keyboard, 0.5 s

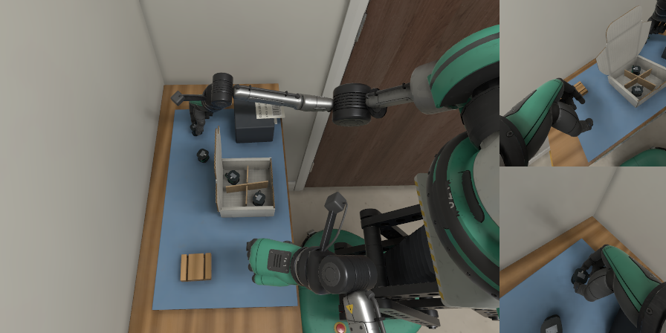R -150 767 576, -18 95 -25, -40 16 90, 10, tips 15 29 123, 16 64 125, 7 44 69, -10 40 61, -21 40 55. L 45 640 174, 4 97 25, 99 0 -15, 21, tips 15 -22 124, 15 -72 125, 6 -44 74, -10 -40 66, -22 -39 60. Base. Camera 799, 1 87 50, 100 -1 0

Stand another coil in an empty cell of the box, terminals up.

R> d29 r40 s20 q2 x10 middle 0 0 -4 ring 0 1 -4 little -1 1 -2
